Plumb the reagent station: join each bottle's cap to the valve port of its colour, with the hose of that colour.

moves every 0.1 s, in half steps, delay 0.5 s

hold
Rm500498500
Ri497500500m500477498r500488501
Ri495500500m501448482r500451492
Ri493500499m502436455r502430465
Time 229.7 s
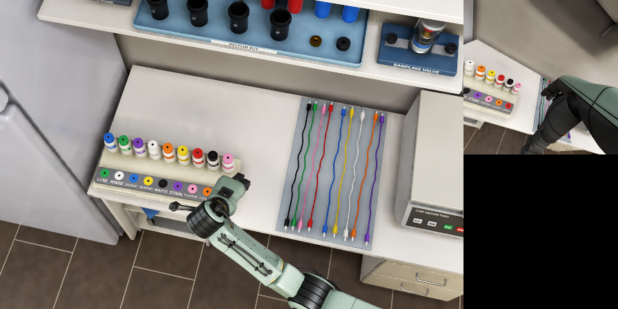C566 R487857372500600500544500590115t519487648i527625649m505626650r484626645e543839304

Rm502454450r503441438
Rm502480465r504473445
hold
Rm500498492r500500491
Rm500500494
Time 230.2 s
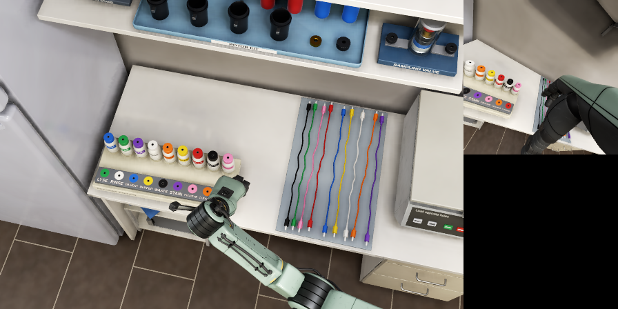C566 R487857372500600500544500590092t519487648i522623649m506572630r483576635e543839304

B500500501
B500500505
B500500511
B500500516
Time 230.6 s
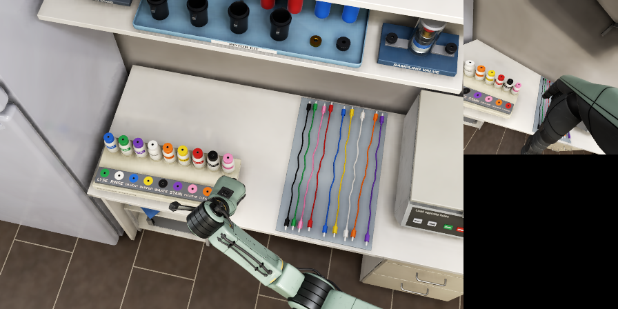C566 R487857372500600500544500590080t520487647i520621650m508552594r487549581e543839304

B500500521
R498500498 B500500526
B500500531
B500500535
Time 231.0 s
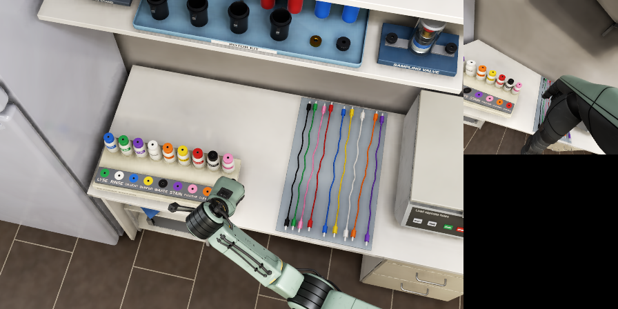C566 R485857370500600500543500590081t520487647i520621650m508553590r487549580e542839303

B500500539
B500500543
B500500547
B500500551
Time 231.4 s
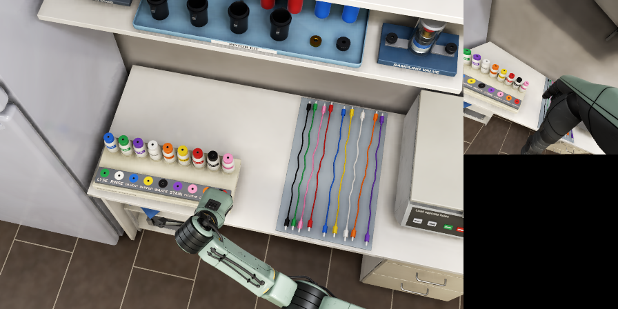C566 R475857360500600500536500593081t520487647i520621650m508553590r487549580e537839297

B500500555
R500500498 B500500558
B500500560
R500498498 B500500563
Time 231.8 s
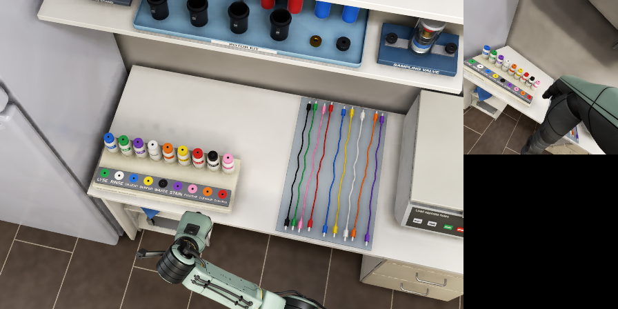C566 R461857341500600500523500597081t520487647i520621650m508553590r487549580e530839287

B500500565
B500500567
B500500568
R500500500 B500500569
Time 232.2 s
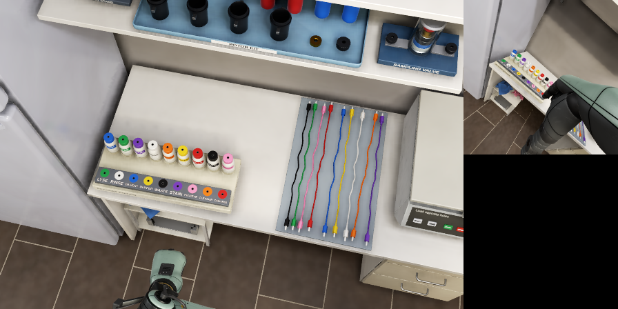C566 R446857314500600500506500600081t520487647i520621650m508553590r487549580e524839273

B500500569
B500500570
B500500570
B500500569
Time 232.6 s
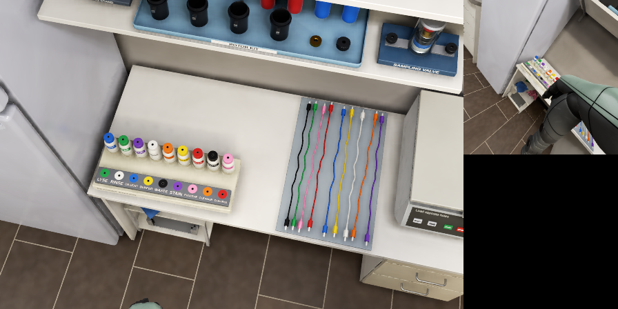C566 R434857279500600500485500599081t520487647i520621650m508553590r487549580e519839255

B500500568
B500500567
B500500565
B500500563
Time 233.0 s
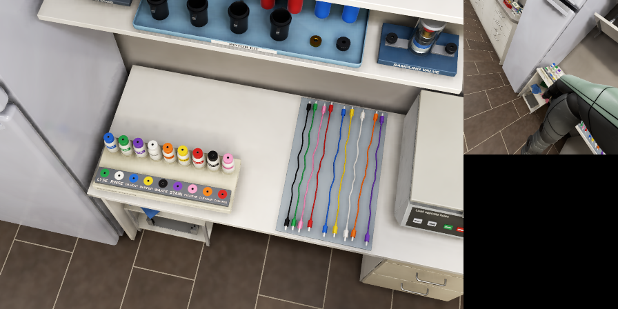C566 R430857241500600500465500594081t520487647i520621650m508553590r487549580e518839235

B500500561
B500500559
B500500556
B500500551
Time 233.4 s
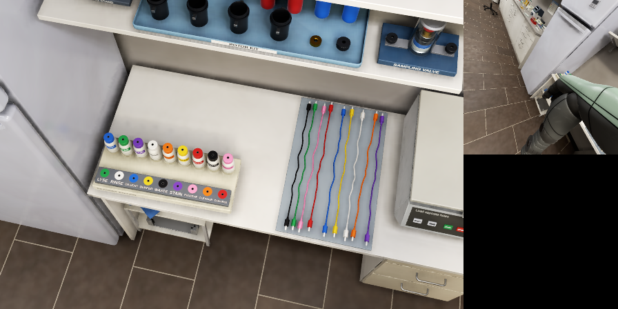C566 R434857204500600500446500584081t520487647i520621650m508553590r487549580e521839217

B500500548
R500500502 B500500545
B500500541
B500500536
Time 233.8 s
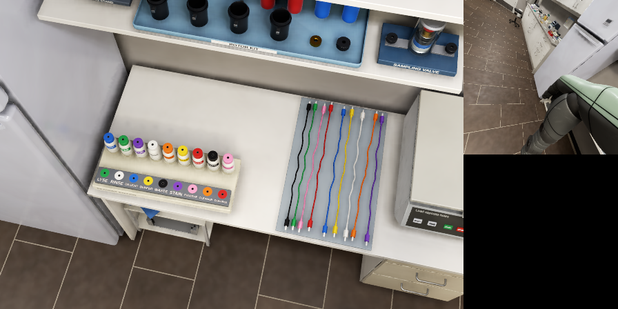C566 R444857173500600500432500573081t520487647i520621650m508553590r487549580e527839201

B500500531
B500500526
R500500502 B500500522
B500500517
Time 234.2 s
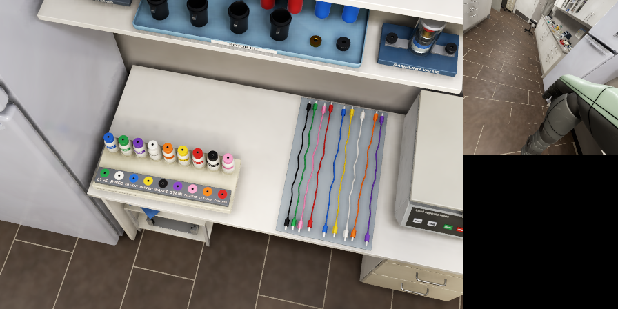C566 R455857151500600500422500563081t520487647i520621650m508553590r487549580e534839190

R499498504 B500500512
B500500506
R500500502 B502500502
B509500500
